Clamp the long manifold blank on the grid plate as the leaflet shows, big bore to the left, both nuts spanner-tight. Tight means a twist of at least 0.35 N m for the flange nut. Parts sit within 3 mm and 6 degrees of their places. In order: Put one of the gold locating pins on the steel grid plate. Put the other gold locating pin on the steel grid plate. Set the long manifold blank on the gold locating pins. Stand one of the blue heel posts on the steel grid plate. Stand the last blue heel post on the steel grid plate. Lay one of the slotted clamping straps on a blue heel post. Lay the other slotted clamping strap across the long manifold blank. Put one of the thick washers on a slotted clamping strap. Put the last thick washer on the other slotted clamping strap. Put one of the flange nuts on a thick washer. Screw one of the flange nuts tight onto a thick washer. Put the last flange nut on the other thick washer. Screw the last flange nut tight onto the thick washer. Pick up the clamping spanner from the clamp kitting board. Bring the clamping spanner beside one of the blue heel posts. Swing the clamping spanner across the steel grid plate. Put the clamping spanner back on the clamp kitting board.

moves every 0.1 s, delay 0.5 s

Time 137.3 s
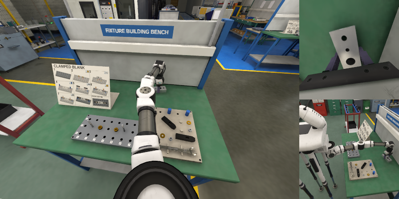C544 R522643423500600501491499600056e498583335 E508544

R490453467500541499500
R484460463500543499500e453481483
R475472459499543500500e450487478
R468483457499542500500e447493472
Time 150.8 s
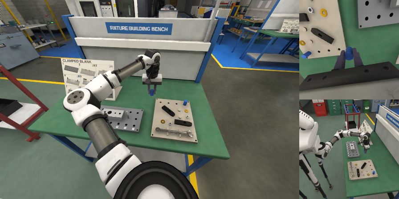C544 R504609373501600501400500502023e441567308 E508544

R443499488500486500500e483500467
R443500488500486500500e486500470
R443500488500486501500e488501472
R443500488500486500500e490502475
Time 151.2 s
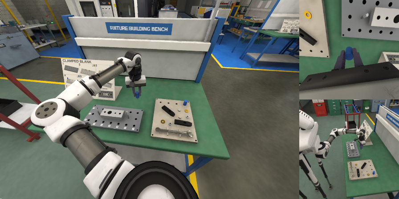C544 R481610368500600501402500482023e430566294 E508544

R443499488500486500500e492500477
R442499488500486500500e493500478
R443499489500486501500e495499483
R444501489500486501500e496500486
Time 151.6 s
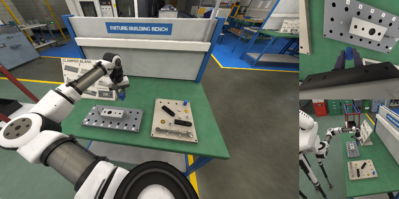C544 R457610363500600501407500463023e422567280 E508544

R448505489500486500500e497502488
R453509490500487500500
R467516493500491500500
R481523496
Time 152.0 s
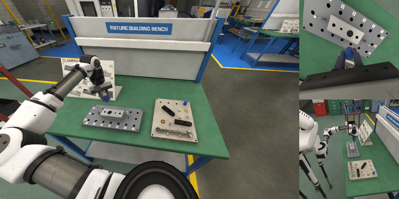C544 R434609359500600501417500445023e419567270 E508544

R492529499
R497529500e498514497
R500526500e499509497
R501519499e499507497
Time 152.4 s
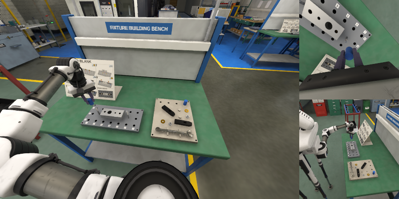C544 R412611355500600500429501429023e417568265 E508544

R501511500
hold
hold
hold
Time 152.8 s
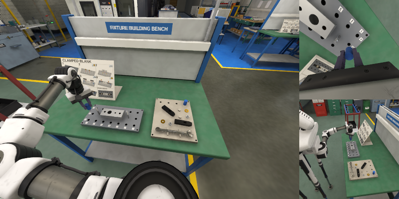C544 R407622354500600500431500427023e416574264 E508544

hold
hold
R500502500
R500504501
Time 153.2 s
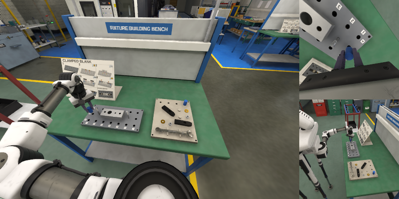C544 R407628354500600500431500427023e416577263 E508544

R500506501
R500505501
R500506500
R500506500
R500508500
R500508500
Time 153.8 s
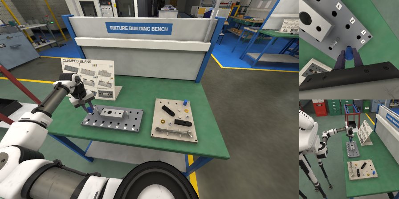C544 R407628354500600500431500427023e416577263 E508544

R501507499
R500504499
hold
R500500500500500500500
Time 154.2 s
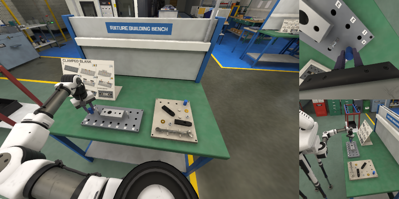C544 R407631354500600500431500427023e416579264 E508544

hold
hold
R500500500500500500514
hold
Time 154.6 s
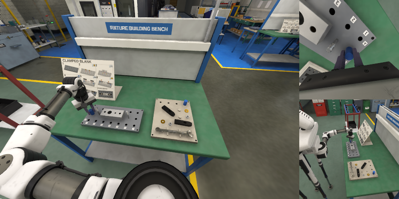C544 R407634354500600501431500427023e416580263 E508544

hold
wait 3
R500496500
R500489500
R500480500
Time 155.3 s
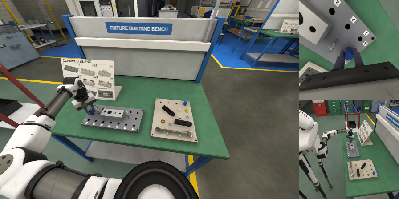C544 R407634354500600501431500427032e416580263 E508544

R501472500e501483500
R509466501500500500503
R522463503
R537470506
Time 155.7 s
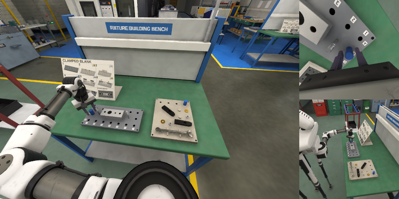C544 R407633354500600501431500427037e416580263 E508544

R548483507e503488508
R554495507
R557500507
R557501507e504500516
